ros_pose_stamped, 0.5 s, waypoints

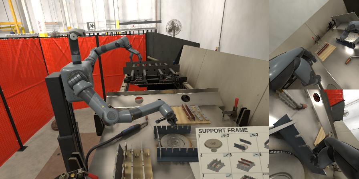R 700 -242 73, 46 -12 -88, 23 97 -1, 0, tips 16 39 123, 24 55 125, 6 56 124, -14 42 56. L 515 241 486, 0 -1 -100, -92 39 0, 45, tips 17 -16 123, 26 -78 125, 6 -77 125, -15 -78 121. Base. Camera 281 -1129 714, 14 93 -34, 98 -17 -5
right_pose: {position: {x: 0.7005, y: -0.2424, z: 0.0730}, orientation: {x: 0.112, y: 0.964, z: -0.034, w: 0.240}}
right_gripper: {position: 0.0000}
right_thumb: {thumb_x: 0.0165, thumb_y: 0.0389, thumb_z: 0.1231}
right_index: {index_x: 0.0242, index_y: 0.0553, index_z: 0.1245}
right_middle: {middle_x: 0.0056, middle_y: 0.0556, middle_z: 0.1244}
right_ring: {ring_x: -0.0135, ring_y: 0.0424, ring_z: 0.0563}
left_pose: {position: {x: 0.5154, y: 0.2406, z: 0.4857}, orientation: {x: 0.554, y: -0.832, z: 0.003, w: 0.002}}
left_gripper: {position: 0.0449}
left_thumb: {thumb_x: 0.0172, thumb_y: -0.0162, thumb_z: 0.1232}
left_index: {index_x: 0.0264, index_y: -0.0778, index_z: 0.1246}
left_middle: {middle_x: 0.0056, middle_y: -0.0773, middle_z: 0.1248}
left_ring: {ring_x: -0.0154, ring_y: -0.0781, ring_z: 0.1206}
base: {forward: 0.0000, left: 0.0000, turn_left: 0.000}

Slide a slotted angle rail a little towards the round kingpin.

right_pose: {position: {x: 0.6997, y: -0.2436, z: 0.0728}, orientation: {x: 0.113, y: 0.964, z: -0.036, w: 0.240}}
right_gripper: {position: 0.0005}
right_thumb: {thumb_x: 0.0192, thumb_y: 0.0531, thumb_z: 0.1176}
right_index: {index_x: 0.0237, index_y: 0.0474, index_z: 0.1214}
right_middle: {middle_x: 0.0056, middle_y: 0.0481, middle_z: 0.1209}
right_ring: {ring_x: -0.0133, ring_y: 0.0415, ring_z: 0.0570}
left_pose: {position: {x: 0.5157, y: 0.2403, z: 0.4860}, orientation: {x: 0.554, y: -0.832, z: 0.003, w: 0.002}}
left_thumb: {thumb_x: 0.0171, thumb_y: -0.0163, thumb_z: 0.1232}
left_index: {index_x: 0.0266, index_y: -0.0785, index_z: 0.1246}
left_middle: {middle_x: 0.0056, middle_y: -0.0775, middle_z: 0.1248}
left_ring: {ring_x: -0.0154, ring_y: -0.0781, ring_z: 0.1204}
base: {forward: 0.0001, left: 0.0000, turn_left: 0.001}
